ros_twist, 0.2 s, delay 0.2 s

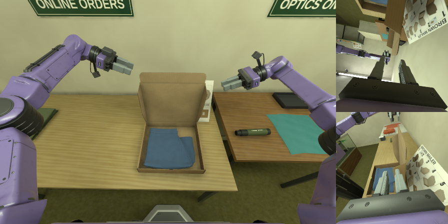R 603 -264 398, -4 92 -40, 100 4 0, 20. L 647 174 459, -2 -91 -41, 100 -2 0, 40. Base. Head 0 48. Camera 128 0 742, 67 0 -74, 0 -100 0

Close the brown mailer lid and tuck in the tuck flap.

right_twist: {linear: {x: -0.113, y: -0.040, z: -0.078}, angular: {x: -0.53, y: -0.08, z: 0.28}}
right_gripper: {position: 0.020}
left_twist: {linear: {x: 0.010, y: -0.100, z: 0.007}, angular: {x: 0.37, y: -0.02, z: 0.00}}
left_gripper: {position: 0.040}
cmd_vel: {linear: {x: 0.000, y: 0.000}, angular: {z: 0.00}}
head: {pan: 0.00, tilt: 0.00}
